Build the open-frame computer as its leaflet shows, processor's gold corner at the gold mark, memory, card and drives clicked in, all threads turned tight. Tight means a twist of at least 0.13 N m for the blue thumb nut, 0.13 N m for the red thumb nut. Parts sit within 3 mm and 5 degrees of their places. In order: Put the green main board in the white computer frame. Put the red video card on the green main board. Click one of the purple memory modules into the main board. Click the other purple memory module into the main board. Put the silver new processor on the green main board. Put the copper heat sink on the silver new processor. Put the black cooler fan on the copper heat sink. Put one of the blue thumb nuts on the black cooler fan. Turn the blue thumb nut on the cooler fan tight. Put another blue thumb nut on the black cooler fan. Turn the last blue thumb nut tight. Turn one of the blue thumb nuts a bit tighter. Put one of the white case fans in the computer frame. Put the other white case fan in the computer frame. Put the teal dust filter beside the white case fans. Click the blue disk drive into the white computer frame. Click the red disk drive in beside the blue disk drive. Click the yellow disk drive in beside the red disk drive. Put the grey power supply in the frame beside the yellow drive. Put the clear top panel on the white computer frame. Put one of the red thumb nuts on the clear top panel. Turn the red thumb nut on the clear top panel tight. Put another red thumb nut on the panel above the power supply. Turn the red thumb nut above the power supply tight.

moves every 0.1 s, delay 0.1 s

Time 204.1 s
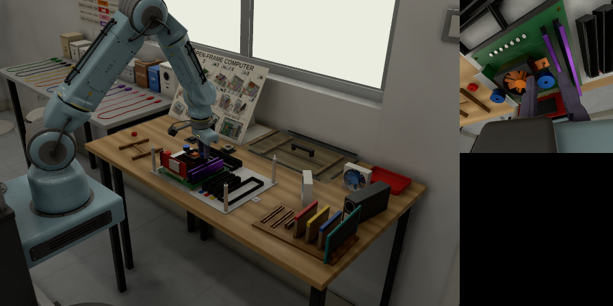C527 R478664567501600501571500429028e448546530

R497501495500442500500
R498501494500442500500
R500500493500443500500
R502500493500443500500
R503500494500447500500
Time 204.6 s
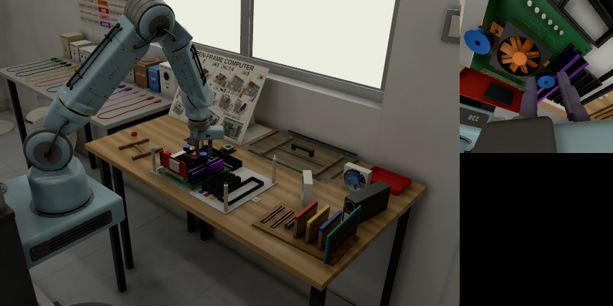C527 R477664564500600501596499530028e454548520

R503500496500454500500e512507482
R503500498500465500500
R503500500500476500500
R502500501500486500500
hold
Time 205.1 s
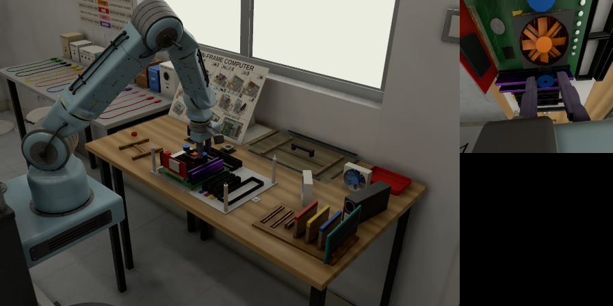C527 R479664563500600501555499583028e459551514

hold
hold
R499500502500523500490
R497500503500545500500
R497500505500553500500
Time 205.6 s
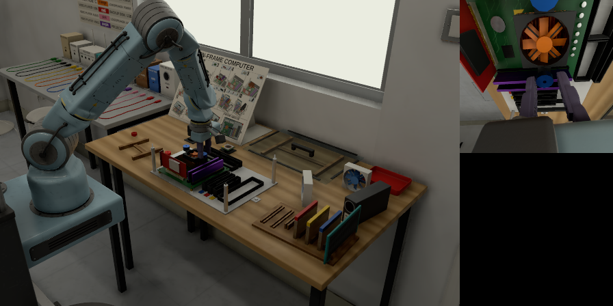C527 R479664563500600500571500570022e457549517

R497500506500555500500
R499500506500557500500
R500500507500559500495
R502500507500559500500
R503500506500558499500
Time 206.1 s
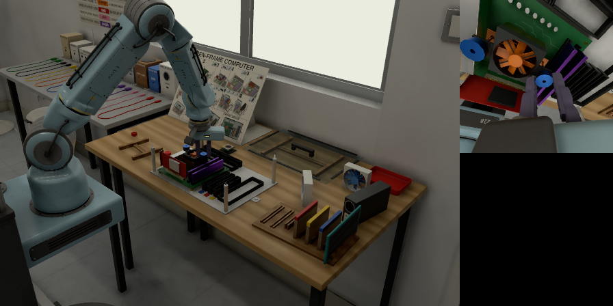C527 R478664565500600500596500473022e450546527

R505500506500558499500e491498517
R506500505500560499500
R507500503500559499500
R507500502500558499500
R508500500500558499500
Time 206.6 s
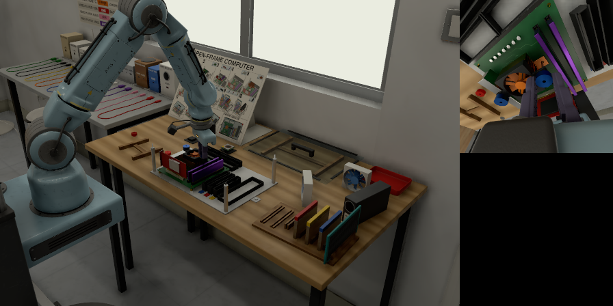C527 R479664568500600500520500402022e445546537

R508500499500559500500
R507500497500559500500
R507500496500559499500
R505500495500553499500
R504500495500547500500
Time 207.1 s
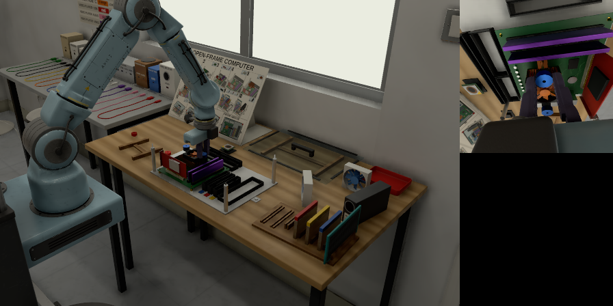C527 R482664567501600501423501437022e440546546

R503500495500535500500
R502500496499522500510
R501500499499495500506
R500500502500464500500e508499488
R499500505500446500500
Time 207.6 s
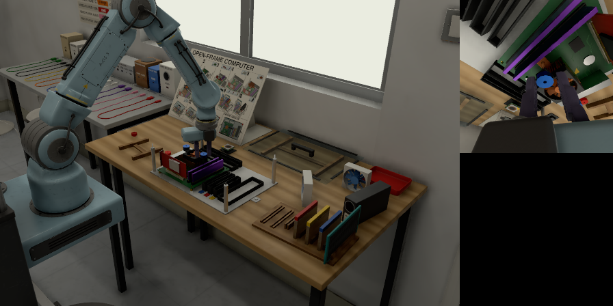C527 R483664566501600500408501461028e439546546

R497500505500442499500
R494500504500441499500
R494500502500442500500
R494500501499442500500e511500481
R493500500499442500500e511500481
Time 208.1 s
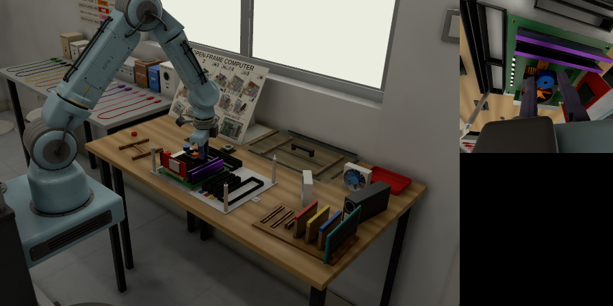C527 R481664568501600501492501400028e445546538

R494500498500442500500
R494500497500442500500
R495501495500442500500
R496500494500442500500
R498500494500442500500
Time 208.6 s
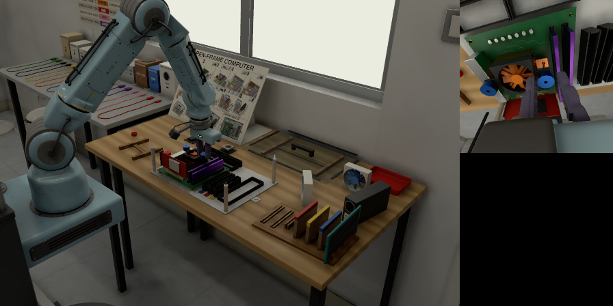C527 R478664567501600501585500448028e450546528

R499500493500442500500
R500501493500443500500
R502500494500444500500
R502500495500448500500
R503500496500454500500
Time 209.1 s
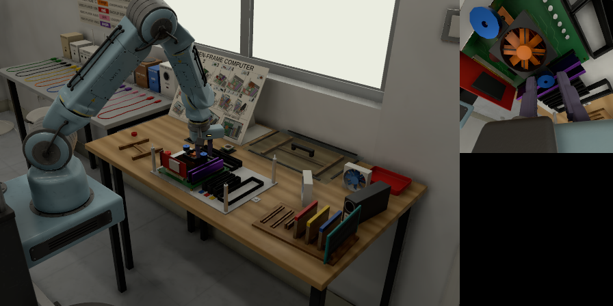C527 R478664563500600501586499551028e456549517

R503500498500465500500e509507486
R503500500500477500490
R502500501500502500500
R499500503500531500500
R497500504500549500500
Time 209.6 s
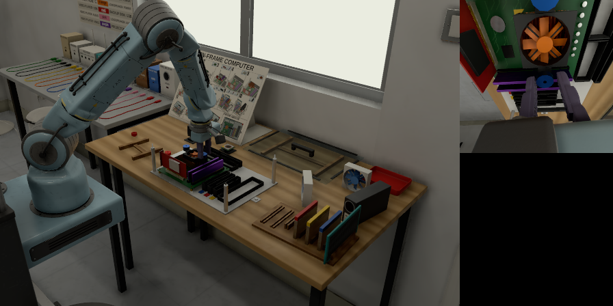C527 R479664563500600501566499575028e457550515

R497500506500555500500
R498500506500556500500
R500500506500557500500
R501500506500559500500
R503500506500560499495
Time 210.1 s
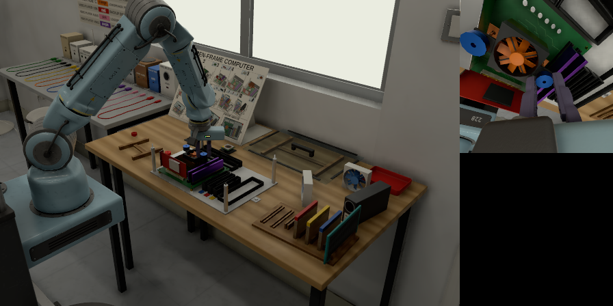C527 R478664565500600501598500482022e451547526

R504500505500559499500
R505500504500559499500e491498517
R506500503500560500500
R507500502500559500500
R507500501500559500500
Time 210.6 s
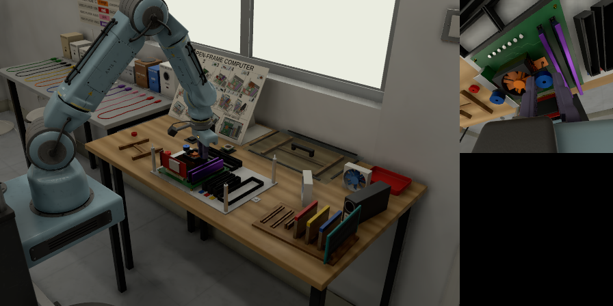C527 R479665568500600501529501404022e446546535

R507500499500559499500
R507500498500560499500
R507500496500559500500
R506500495500557500500
R505500495500550500500
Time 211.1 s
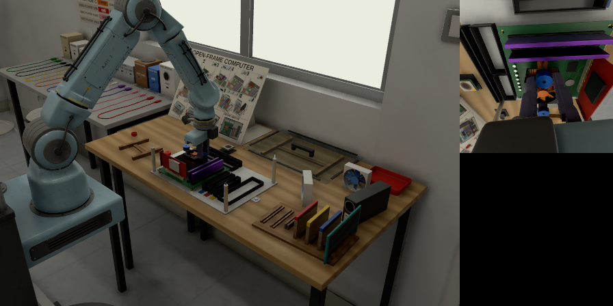C527 R482665567501600501428501430022e440546545

R503500495500540500500
R502500496499528500500
R502499497499517500500
hold
R501499498500502500500
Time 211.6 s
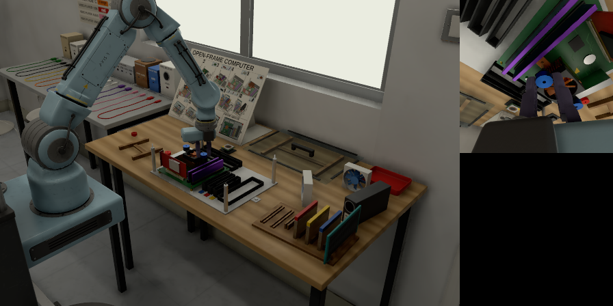C527 R483665566501600500402501478022e438547549

hold
hold
R501499501500476500510
R501500503500451500506e511499484
R499500504500442500500
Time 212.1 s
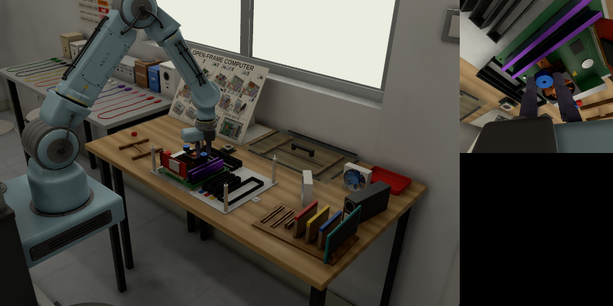C527 R483664567501600501416501446030e440547546

R496500505500441499500
R494499504500442499500
R493500501499442500500
R493500500499442500500e511500481
R494500499500443500500e512500480
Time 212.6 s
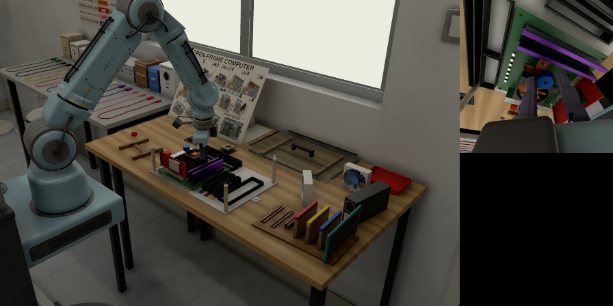C527 R480664568501600500510500401028e445546537

R495500497500442500500e510500481
R494500497500442500500
R495500495500443500500
R497500494500442500500
R498501494500441500500
